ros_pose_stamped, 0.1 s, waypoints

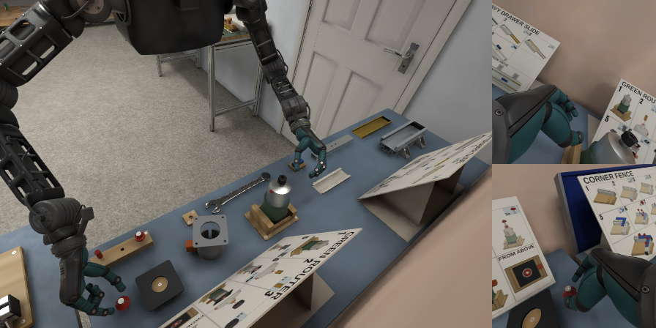R 596 -457 58, 51 51 -69, 72 -70 2, 18, tips 15 24 124, 15 70 125, 6 43 74, -10 40 66. L 591 114 153, 45 -76 -47, -86 -51 -1, 30, tips 15 -24 125, 21 -69 125, 4 -69 125, -12 -70 122. Camera 890 -379 695, -54 46 -71, 58 81 9
right_pose: {position: {x: 0.5958, y: -0.4572, z: 0.0584}, orientation: {x: -0.847, y: -0.360, z: -0.363, w: 0.145}}
right_gripper: {position: 0.0180}
right_thumb: {thumb_x: 0.0147, thumb_y: 0.0239, thumb_z: 0.1242}
right_index: {index_x: 0.0149, index_y: 0.0704, index_z: 0.1254}
right_middle: {middle_x: 0.0061, middle_y: 0.0433, middle_z: 0.0737}
right_ring: {ring_x: -0.0098, ring_y: 0.0401, ring_z: 0.0658}
left_pose: {position: {x: 0.5905, y: 0.1144, z: 0.1533}, orientation: {x: 0.743, y: -0.427, z: 0.449, w: 0.254}}
left_gripper: {position: 0.0300}
left_thumb: {thumb_x: 0.0151, thumb_y: -0.0241, thumb_z: 0.1245}
left_index: {index_x: 0.0209, index_y: -0.0692, index_z: 0.1252}
left_middle: {middle_x: 0.0041, middle_y: -0.0690, middle_z: 0.1254}
left_ring: {ring_x: -0.0124, ring_y: -0.0696, ring_z: 0.1217}

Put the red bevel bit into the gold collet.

right_pose: {position: {x: 0.5997, y: -0.4525, z: 0.0534}, orientation: {x: -0.847, y: -0.360, z: -0.363, w: 0.145}}
right_gripper: {position: 0.0182}
right_thumb: {thumb_x: 0.0143, thumb_y: 0.0235, thumb_z: 0.1244}
right_index: {index_x: 0.0156, index_y: 0.0704, index_z: 0.1253}
right_middle: {middle_x: 0.0059, middle_y: 0.0438, middle_z: 0.0727}
right_ring: {ring_x: -0.0099, ring_y: 0.0402, ring_z: 0.0652}
left_pose: {position: {x: 0.5900, y: 0.1140, z: 0.1531}, orientation: {x: 0.742, y: -0.427, z: 0.449, w: 0.255}}
left_gripper: {position: 0.0293}
left_thumb: {thumb_x: 0.0152, thumb_y: -0.0241, thumb_z: 0.1245}
left_index: {index_x: 0.0209, index_y: -0.0689, index_z: 0.1257}
left_middle: {middle_x: 0.0041, middle_y: -0.0684, middle_z: 0.1249}
left_ring: {ring_x: -0.0124, ring_y: -0.0695, ring_z: 0.1217}
